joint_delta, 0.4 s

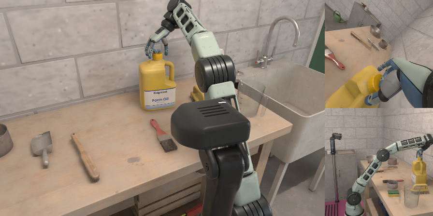R joints 4 30 -12 48 45 107 -92, 903 -78 1147, 0 1 -100, 2 100 1, 43, tips 13 -1 104, 18 79 105, 5 30 86, -10 80 102, -23 81 89. Camera -75 411 1560, 75 -39 -54, -46 -89 1

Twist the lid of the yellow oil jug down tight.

R500500500504499499498458t501538497i501477499m499504506r498478498l500500500
